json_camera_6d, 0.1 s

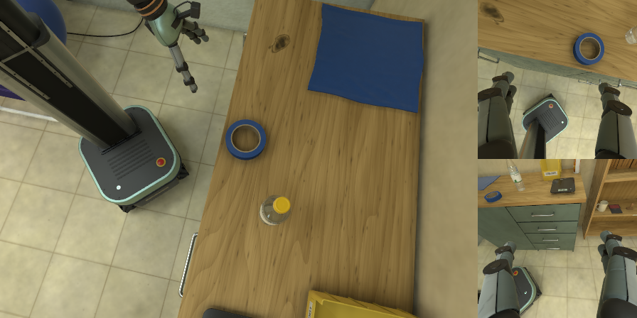R -583 305 507, 85 20 48, -11 97 -21, 126, tips 0 -75 146, 12 74 147, -12 74 147. L -101 -235 666, 41 39 83, -7 92 -39, 126, tips 0 75 145, 12 -74 147, -12 -74 147. Camera 1608, 0 -27 -96
{"right": {"position": [-0.583, 0.305, 0.507], "rotation": [0.510, -0.128, -0.851, -0.111, 0.971, -0.213], "gripper": 0.126, "thumb": [0.000, -0.075, 0.146], "index": [0.012, 0.074, 0.147], "middle": [-0.012, 0.074, 0.147]}, "left": {"position": [-0.101, -0.235, 0.666], "rotation": [0.909, -0.106, -0.403, -0.068, 0.917, -0.394], "gripper": 0.126, "thumb": [0.000, 0.075, 0.145], "index": [0.012, -0.074, 0.147], "middle": [-0.012, -0.074, 0.147]}}

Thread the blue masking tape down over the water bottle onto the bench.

{"right": {"position": [-0.584, 0.305, 0.507], "rotation": [0.510, -0.128, -0.851, -0.111, 0.971, -0.213], "gripper": 0.126, "thumb": [0.000, -0.075, 0.146], "index": [0.012, 0.074, 0.147], "middle": [-0.012, 0.074, 0.147]}, "left": {"position": [-0.101, -0.235, 0.665], "rotation": [0.909, -0.106, -0.403, -0.068, 0.917, -0.394], "gripper": 0.126, "thumb": [0.000, 0.075, 0.145], "index": [0.012, -0.074, 0.147], "middle": [-0.012, -0.074, 0.147]}}
